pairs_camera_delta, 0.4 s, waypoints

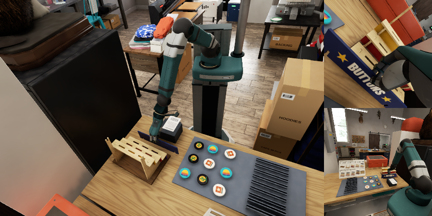R -31 174 1096, 2 68 73, -52 64 -57, 1, tips 15 41 123, 23 56 124, 7 56 124. Base. Camera 1845, -13 -72 -68

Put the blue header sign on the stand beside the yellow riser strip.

position x=-35 y=-50 z=-70 rotation rx=+0.0 ry=+0.3 rz=+0.5 grip=-1 thumb thumb_x=+1 thumb_y=+12 thumb_z=-4 index index_x=-1 index_y=-7 index_z=-3 middle middle_x=-1 middle_y=-6 middle_z=-3 | base forward=+0 left=+0 turn_left=+0.0
